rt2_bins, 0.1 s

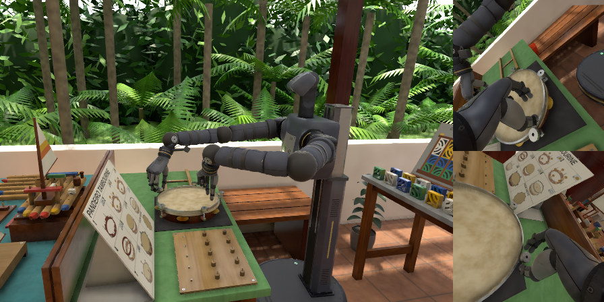R 714 35 69, 0 0 -100, 56 83 0, 34, tips 15 23 125, 23 71 125, 7 71 125, -10 40 66, -21 40 59. L 508 194 100, 0 1 -100, -4 100 1, 38, tips 15 -20 125, 24 -73 125, 6 -73 125, -10 -40 65, -22 -39 59. Base. Camera 652 1300 581, -17 -95 -26, -99 17 4

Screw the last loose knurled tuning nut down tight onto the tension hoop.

0 128 128 128 128 128 128 166 128 128 128 128 128 128 128 128 128 128 128 128 128 127 129 125 124 128 129 129 156 153 128 128 128 128 128 128 128 128 128 128 128 129 128 128 128 128 128 128
